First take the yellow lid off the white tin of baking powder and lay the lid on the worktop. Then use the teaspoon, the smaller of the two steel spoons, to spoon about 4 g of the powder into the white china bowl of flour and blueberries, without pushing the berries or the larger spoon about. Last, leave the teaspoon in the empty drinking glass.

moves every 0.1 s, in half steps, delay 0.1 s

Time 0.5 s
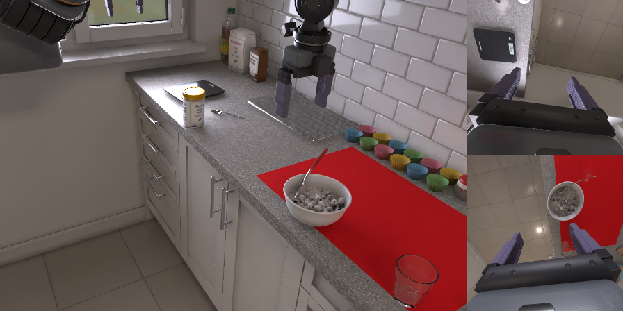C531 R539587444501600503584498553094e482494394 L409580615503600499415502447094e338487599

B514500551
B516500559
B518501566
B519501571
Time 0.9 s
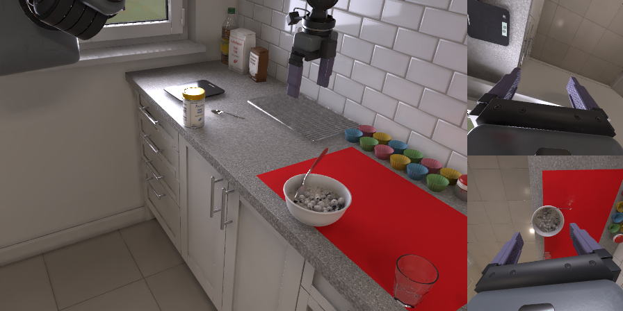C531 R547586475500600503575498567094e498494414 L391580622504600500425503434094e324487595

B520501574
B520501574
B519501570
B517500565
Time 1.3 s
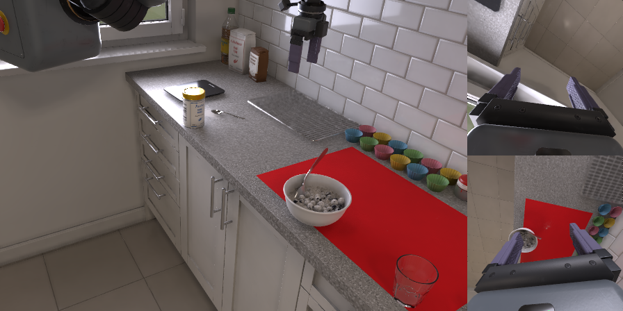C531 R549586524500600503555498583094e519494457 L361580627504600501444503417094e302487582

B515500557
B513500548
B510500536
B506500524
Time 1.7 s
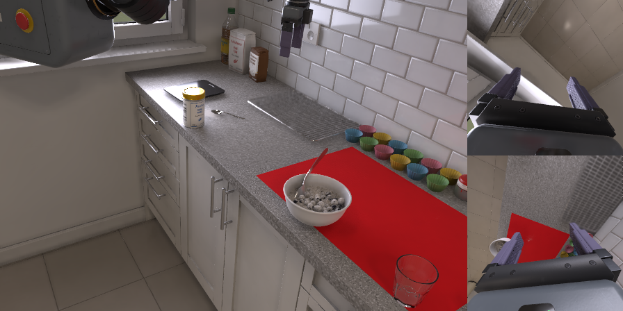C531 R545586550499600503543498590094e524494477 L345580626503600501457503410094e293487575

B502500511
hold
hold
hold
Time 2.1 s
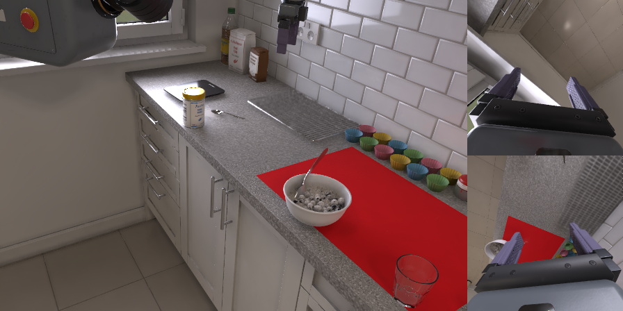C531 R544587555499600503540498591094e525494485 L341580625503600501459503409094e290487571

hold
R490508497503504504500 L505510491500496496500
R480518494507510508500 L510522481499490488500
R470528489511518513500 L515534472498484483500
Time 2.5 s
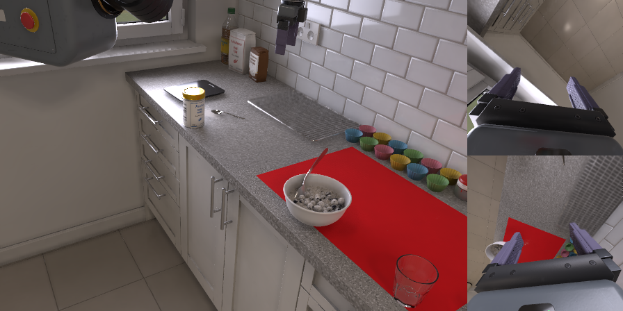C531 R542588555497600504543497590094e526494483 L342582624506600501462504408094e289488571

R464534488515522515500 L520544463497480480500
R457538487516524517500 L522550458497476476500
R456540486516524517500 L522550458498476474500
R456538488516522517500 L521546459497478476500
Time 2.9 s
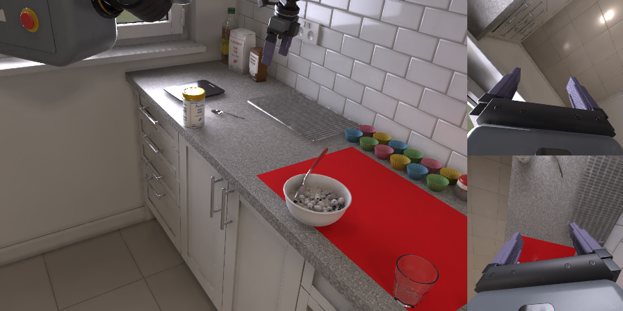C531 R534595552487598516558494581094e531504471 L346591616522598502478507403094e277501569

R461534488514522516500 L521544464498480478500e453594478
R463532489515522515500 L522544466497480480500e468548472
R463534489515522515500 L521544464498480478500e483498464
R461536488514522516500 L521544461496478478500
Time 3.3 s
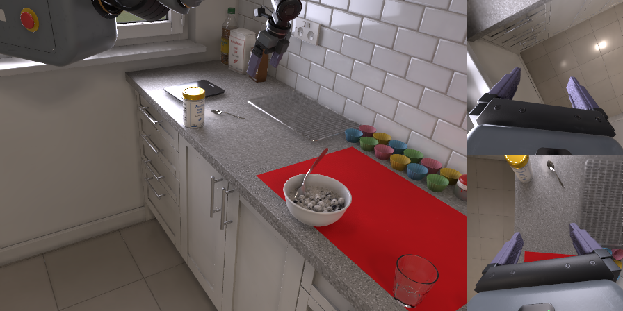C531 R525603550480593530572493569094e534520457 L351601608538592505495507400094e267519563

R456538488516524517500 L523546460497476476500
R449540494516524517500e468672445 L527550458498476474500
R436542505514526516500e462628464 L537550456499478472500
R433540519510528515500e471578478 L555550459500480470500
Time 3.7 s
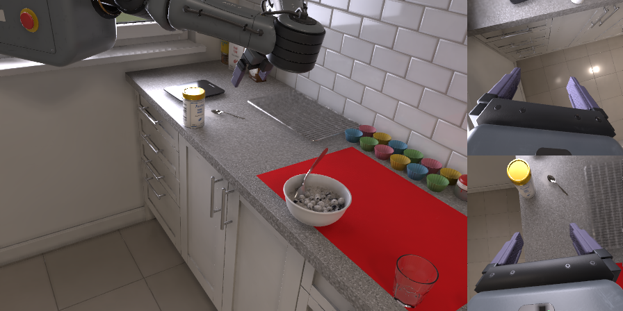C531 R514612548475586545584496554094e531553444 L357612599553584511514505401094e265516557

R426534538508524511500e494530508 L572548461502484471500
R427528548502518505500e512514538 L579542467501490476500
R441518548499512502500e509538557 L571530476502496483500
R452512545498508499500 L562520485505498487500
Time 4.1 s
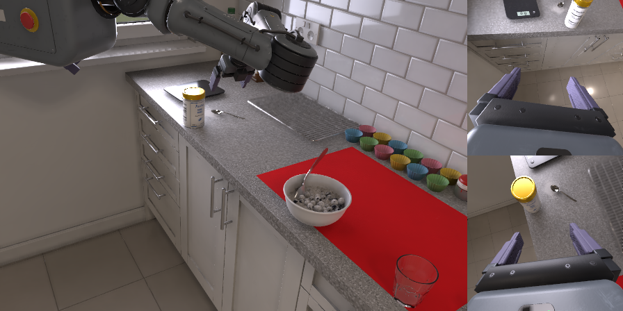C531 R499619556478582552592500539094e528563446 L373622591567572518524501403094e264529562

R455510542496506498500 L558516488504500488500
R449510550494506499500 L573518486504502488500
R437512564494508499500e493548612 L590522484505502487500
R433512567495508497500e497522616 L598524482506502485500
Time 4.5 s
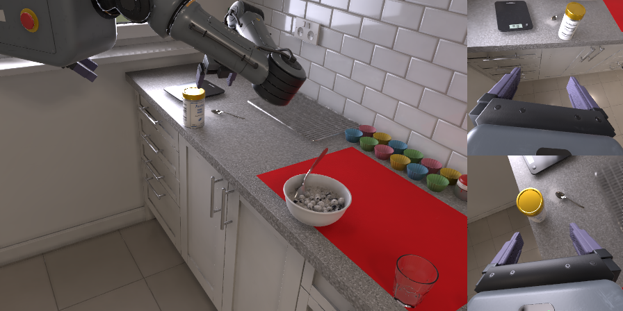C531 R487621567481584551594501534094e527577462 L389626588573565520524502403094e266548566

R442512558493506496500e495510608 L600524482507504483500
R454508544495504497500e495500586 L601522481507504483500
R466504530496504498500e498492560 L600522482506504485500
R484504514e499494531 L601524481504502484500e569594498
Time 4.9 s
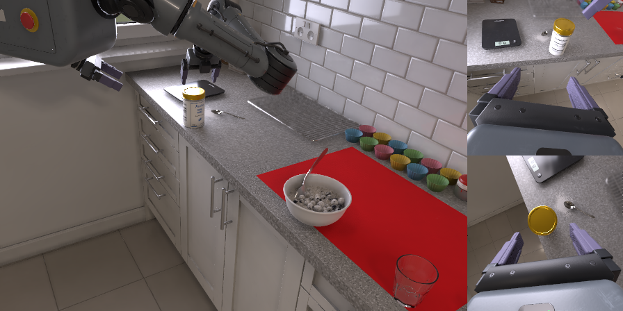C531 R475624579485586548595500530094e526580485 L411631584581554521522504403094e277576568

R494502506e500498509 L600522482507502483500e573584498
L599522480507502483500
L598522482506502485500
L591532487505500482500
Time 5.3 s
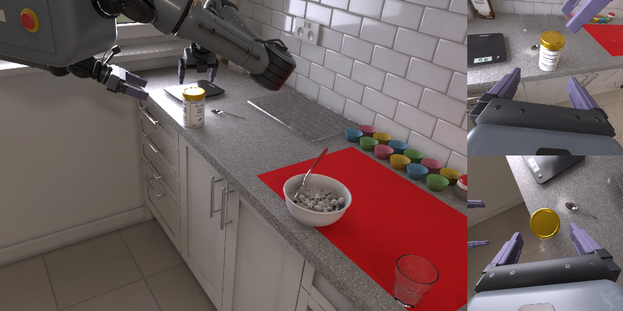C531 R474624580486587548596500529094e526580490 L434636580588543521521505402094e294596567

L581546493504498475500
R498500499 L560554498501494473500
L538556504498490474500
L522548509498490478500
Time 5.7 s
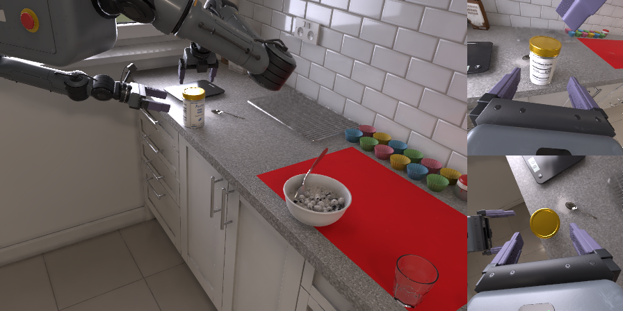C531 R474624580486587548596500529094e526580490 L450646579593526524524503403094e310609561

L512536507499494484500
L506520506
L501508503501498498500
hold
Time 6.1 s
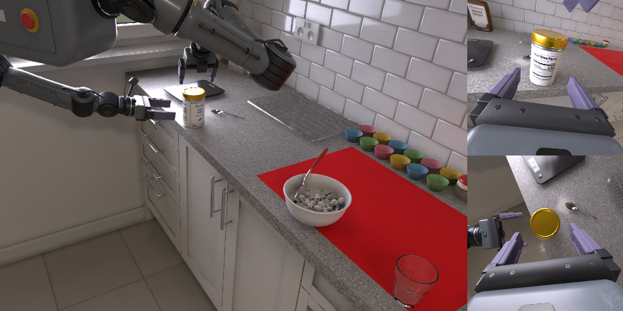C531 R473624580486587548596500529094e526580490 L453653580594517528528500404094e316614555

L498500499
L500500500
L512502504
L528506508498500499500
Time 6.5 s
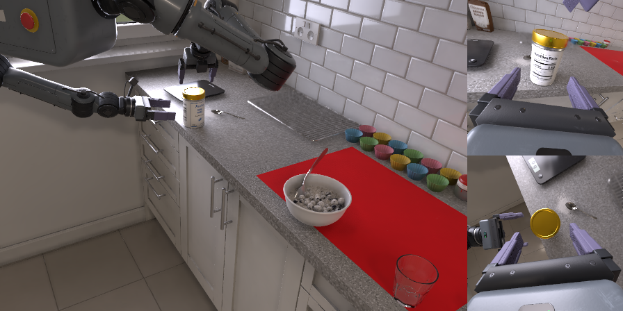C531 R473624580486587548596500529094e526580490 L453653580594517528529501404094e317614555

L545510513
L560512516
R498514508e501498503 L563512517
R496530516500502500500e500498504 L559512517
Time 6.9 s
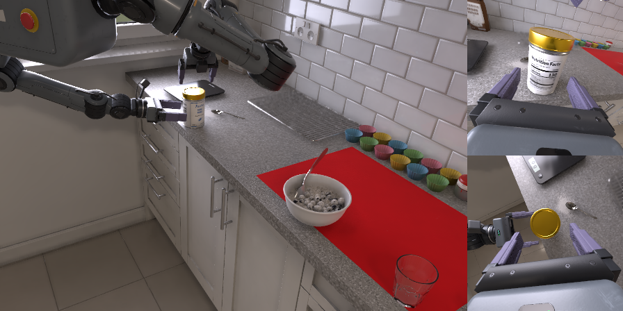C531 R473624580486587548596500529094e526580490 L464655584594517528529500404094e326616556

R492538519e497504505 L548510516499500502500
R492538520 L539506512
R494536520 L532506508
R494534520 L526506507500500500460
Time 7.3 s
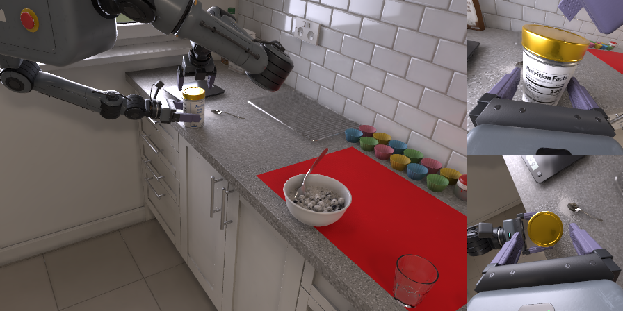C531 R472633584486587548596500528094e525581491 L474657587594517528529499404094e338617557

R495532518 L516502504500500500460
R494528515 L504500502500500500460
R495518509
L500500500500500500460
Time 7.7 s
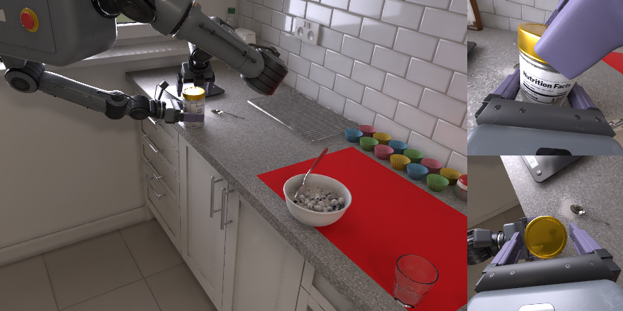C531 R471639588486587548596500528094e522584493 L477658588594517528529499404081e342617557

L501500498500500500490
R500500500500500500460 L501500498500500500490
R500500500500500500460 L501500498500500500490
R500500500500500500460
hold
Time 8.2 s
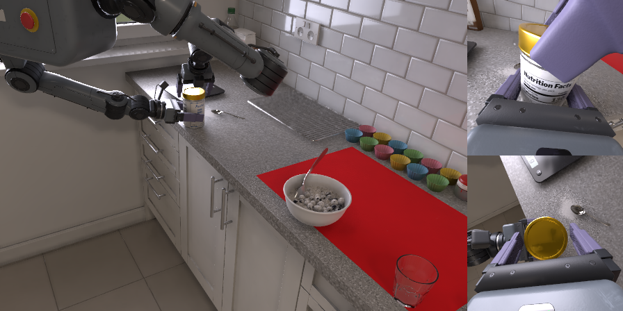C531 R471640588486587548596500528093e522585493 L477658588594517528529499404081e342617557

R500500500500500500460
R500500500500500500490
R500500500500500500490
R500500500500500500490
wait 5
R500494500
R500488500
R500484500
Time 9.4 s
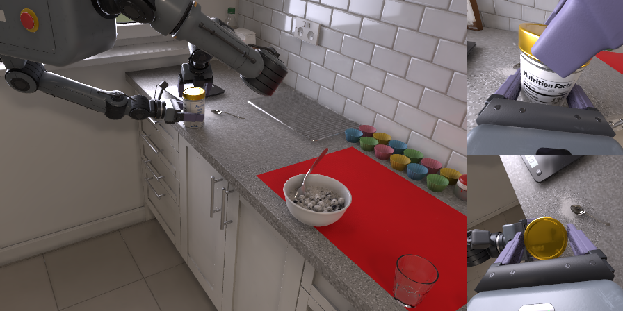C531 R471639588486587548596500528084e522585493 L477658587594517528529499404081e342617557

R500482500
R500476500
R500468500
R500468500
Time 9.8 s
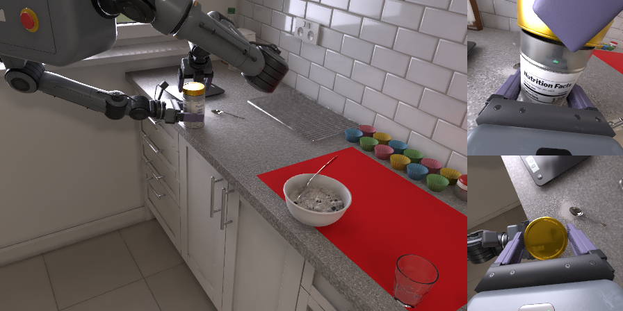C531 R471634588486587548596500528084e522583494 L477658587594517528529499404081e342617557

R500474500
R500486500
hold
R500500500
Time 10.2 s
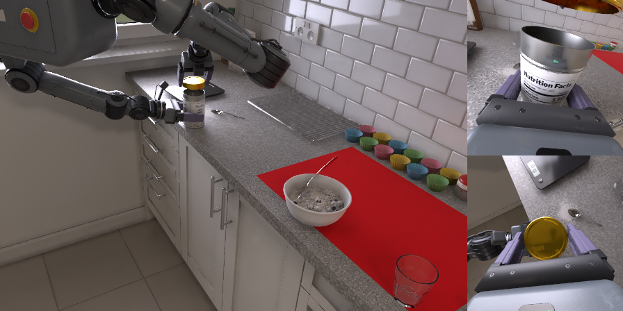C531 R471630588486587548596500528084e523581496 L477658587594517528529499404081e342617557

hold
hold
hold
hold
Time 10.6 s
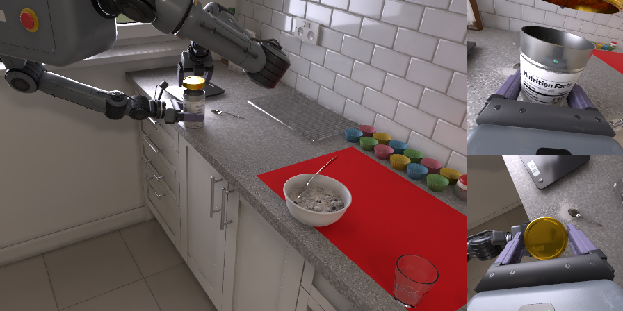C531 R471630588486587548596500528084e523581496 L477658587594517528529499404081e342617557

hold
hold
hold
hold
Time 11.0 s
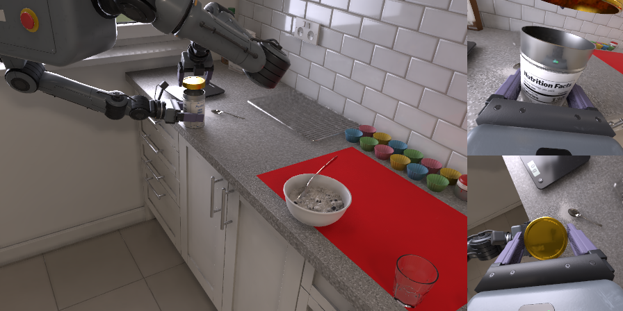C531 R471630588486587548596500528084e523581496 L477658587594517528529499404081e342617557

hold
hold
hold
hold
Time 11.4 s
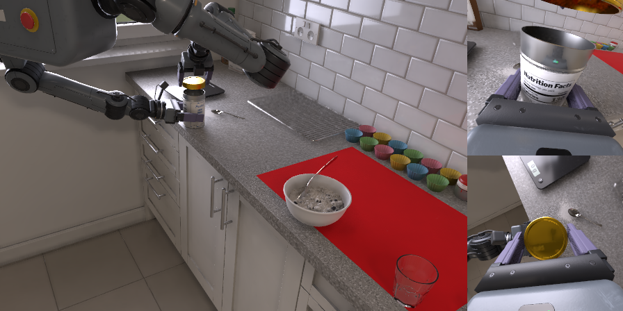C531 R471630588486587548596500528084e523581496 L477658587594517528529499404081e342617557

hold
hold
hold
hold
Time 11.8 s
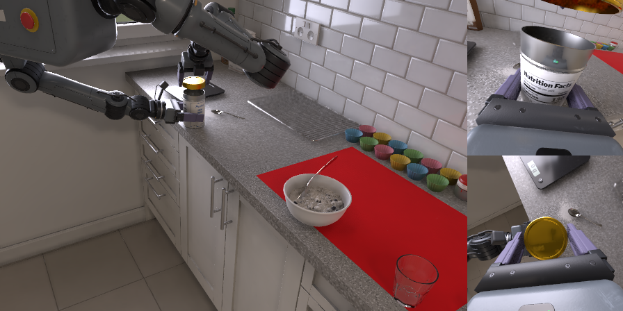C531 R471630588486587548596500528084e523581496 L477658587594517528529499404081e342617557

hold
hold
hold
hold
